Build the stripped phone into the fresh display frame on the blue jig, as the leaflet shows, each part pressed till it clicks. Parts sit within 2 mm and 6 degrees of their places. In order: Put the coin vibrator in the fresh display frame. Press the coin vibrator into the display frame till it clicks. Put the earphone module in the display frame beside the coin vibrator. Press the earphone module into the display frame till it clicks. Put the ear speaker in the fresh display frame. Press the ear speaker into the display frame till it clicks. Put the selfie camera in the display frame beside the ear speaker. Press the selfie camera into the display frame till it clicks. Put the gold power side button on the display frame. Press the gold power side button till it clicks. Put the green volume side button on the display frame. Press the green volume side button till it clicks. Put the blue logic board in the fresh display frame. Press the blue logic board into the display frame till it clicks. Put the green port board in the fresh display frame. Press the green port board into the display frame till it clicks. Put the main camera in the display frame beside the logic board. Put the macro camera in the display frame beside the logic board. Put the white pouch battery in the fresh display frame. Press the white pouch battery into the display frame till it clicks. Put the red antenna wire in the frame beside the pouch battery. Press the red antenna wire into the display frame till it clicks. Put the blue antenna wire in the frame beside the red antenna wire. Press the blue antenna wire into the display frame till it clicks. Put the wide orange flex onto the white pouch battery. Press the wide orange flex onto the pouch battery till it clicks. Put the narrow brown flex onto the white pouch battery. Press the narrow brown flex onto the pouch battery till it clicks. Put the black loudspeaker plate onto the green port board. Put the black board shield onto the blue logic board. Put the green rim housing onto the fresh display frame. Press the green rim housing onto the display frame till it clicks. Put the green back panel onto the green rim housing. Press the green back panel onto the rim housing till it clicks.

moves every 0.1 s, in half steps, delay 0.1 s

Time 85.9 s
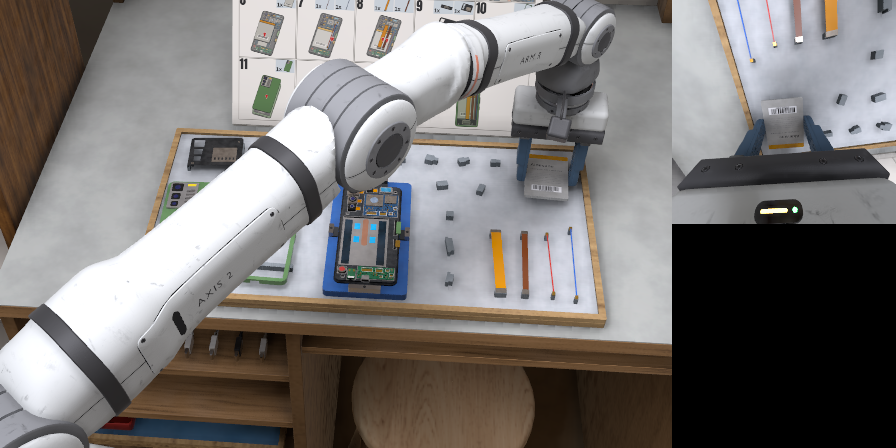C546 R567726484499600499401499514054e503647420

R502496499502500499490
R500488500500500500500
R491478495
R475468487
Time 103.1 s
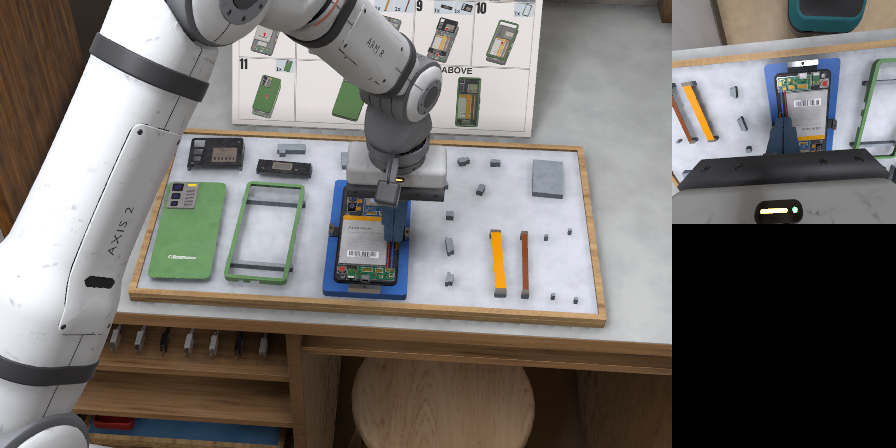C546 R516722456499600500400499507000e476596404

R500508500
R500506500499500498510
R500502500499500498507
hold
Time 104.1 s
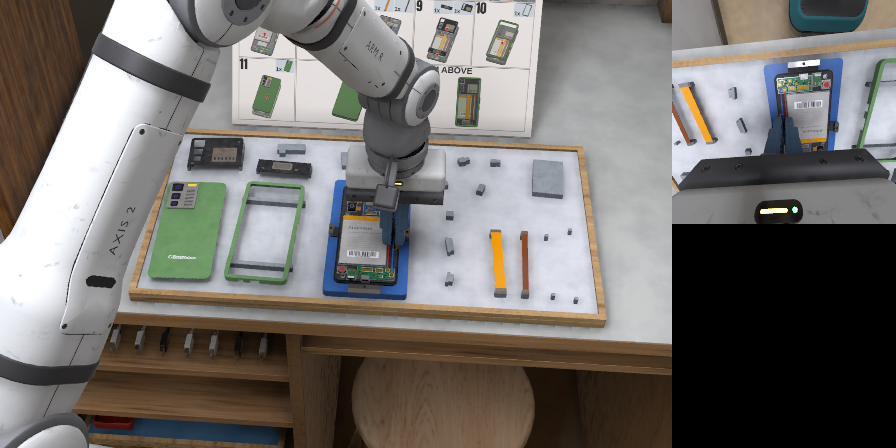C546 R516724455500600500400500507004e477597405

R500494500
hold
hold
hold
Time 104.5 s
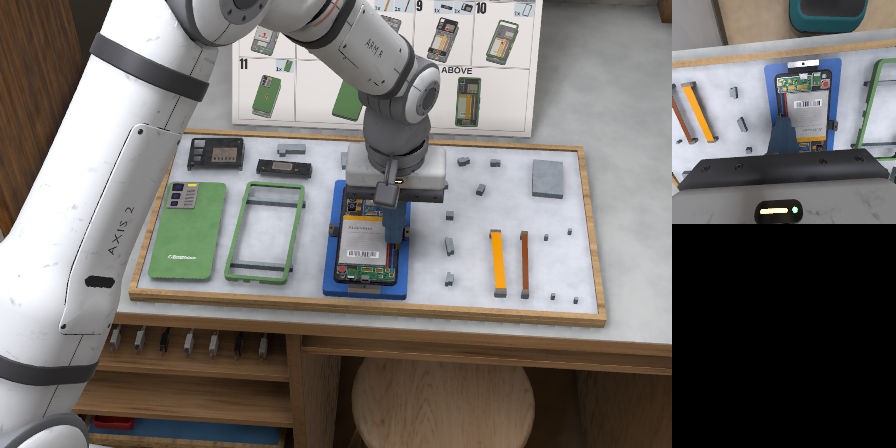C546 R516723456500600500400500507000e476596405

R500506500
R500512500
R500512500
hold
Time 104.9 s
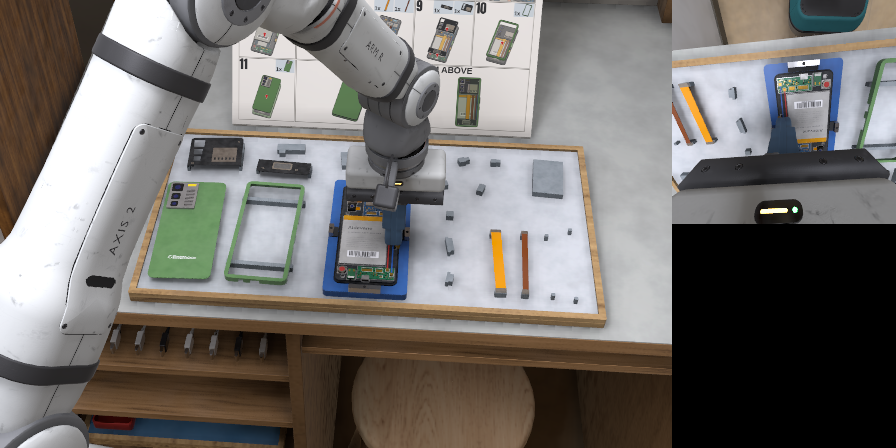C546 R516724456500600500400500507000e477597405

hold
R500496500
R504486498500500500522
R520476495
R542474490500498500500
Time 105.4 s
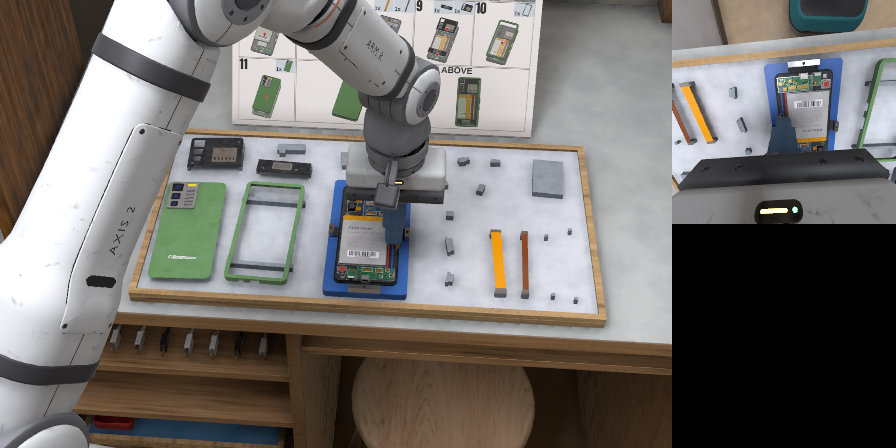C546 R516723456500600500400500507000e476596405

R572482485
R594490480
R599498477500498500500
R593506478500496500500
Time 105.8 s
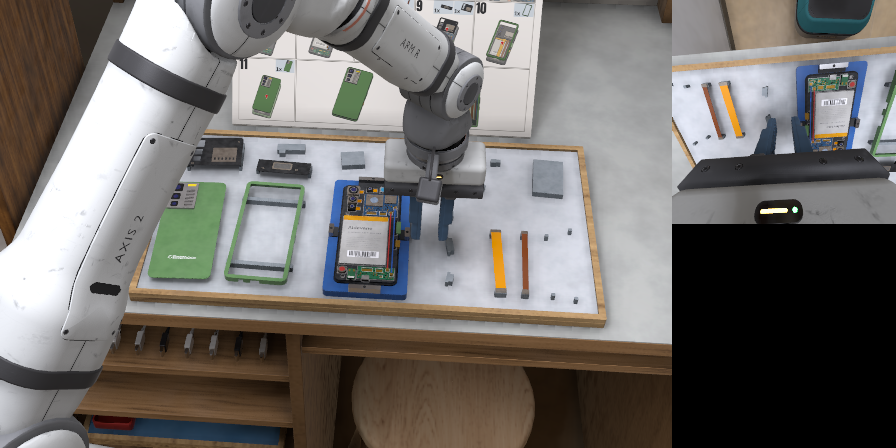C546 R529719453500600500400500506022e482598402

R576512483
R558516487500498500500
R533516492
R518514496
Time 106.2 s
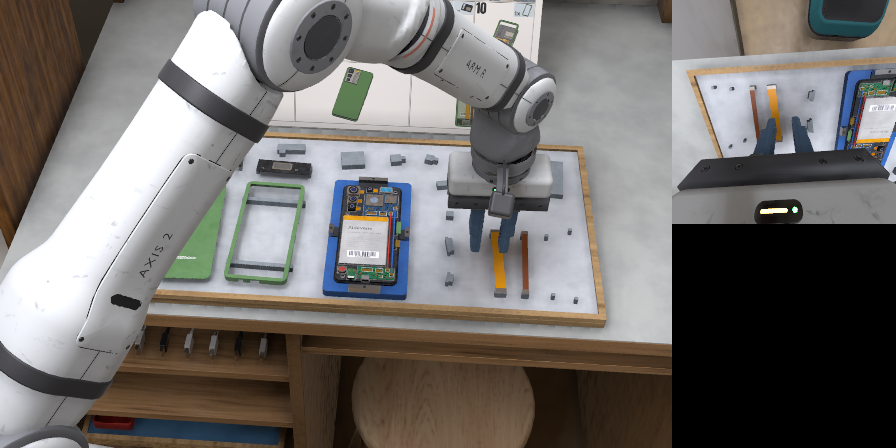C546 R545721449499600500400499504022e491604401

hold
hold
hold
hold
hold
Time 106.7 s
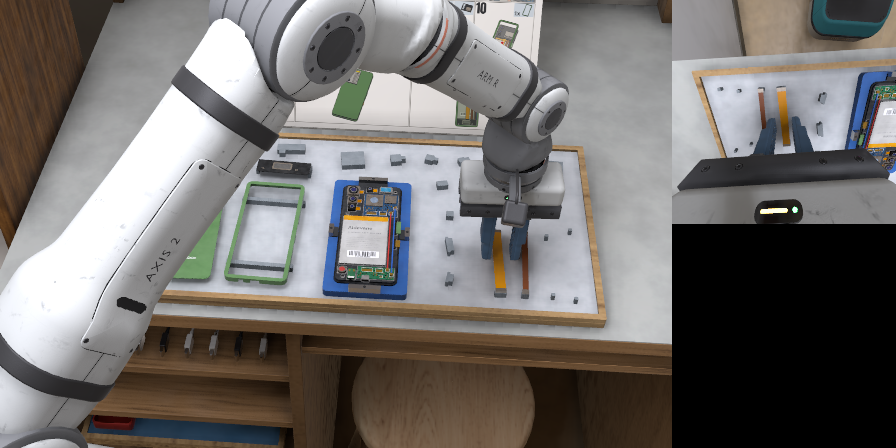C546 R548723449499600500400499504022e493606401

R500508500
R500516500
R500516500
R500510500
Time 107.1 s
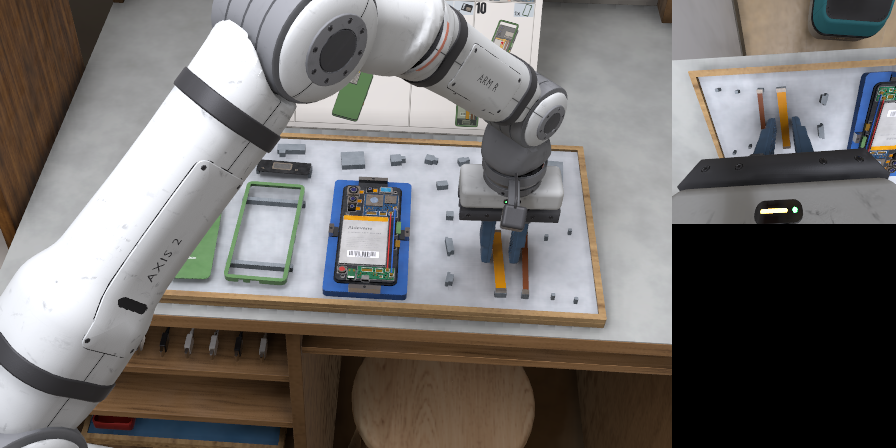C546 R548725449499600500400499504022e493606402

hold
hold
R500500500500500500478
hold
hold
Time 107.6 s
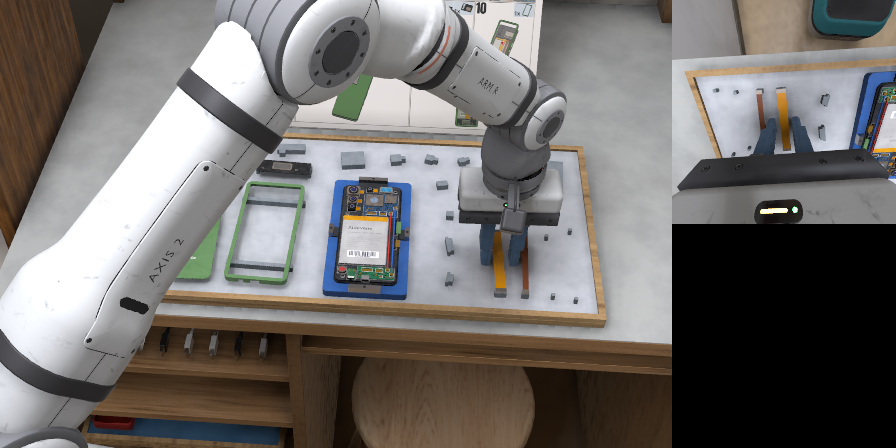C546 R548726449499600500400499504022e494607402

hold
hold
hold
hold
R500492500
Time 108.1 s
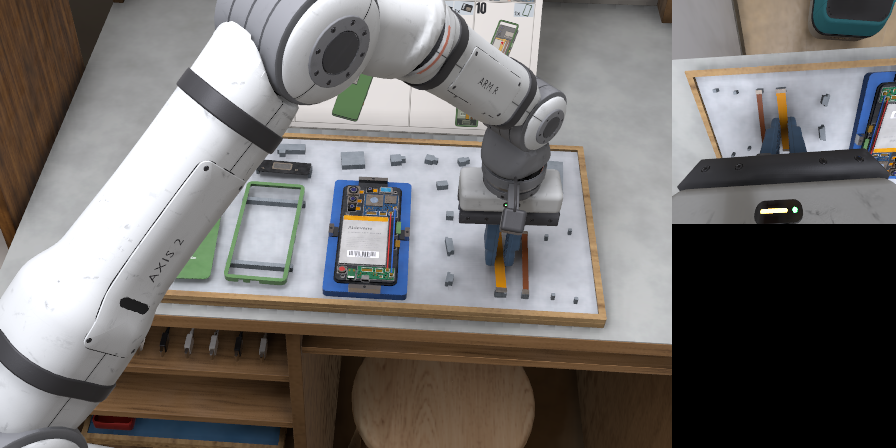C546 R548726449499600500400499504011e494607402

R496484500
R483474501
R465472505
R438474513
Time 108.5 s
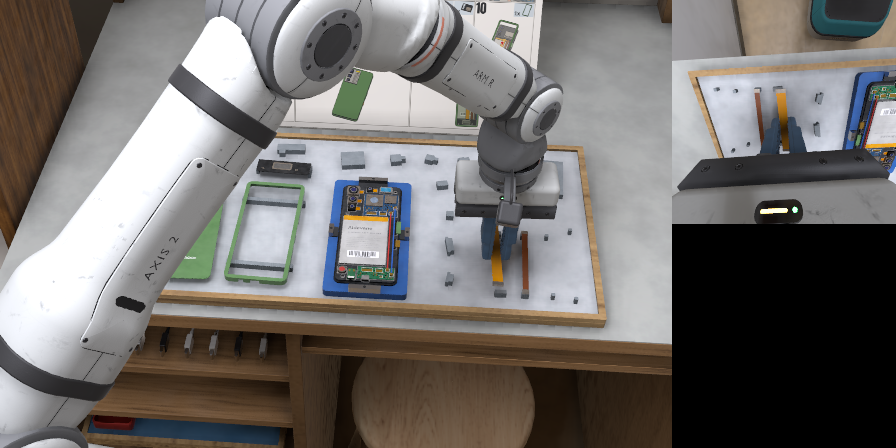C546 R546722449500600500400500504011e492605401

R415480516500502500500
R403488517
R403494517500502500500
R406502516499502503500
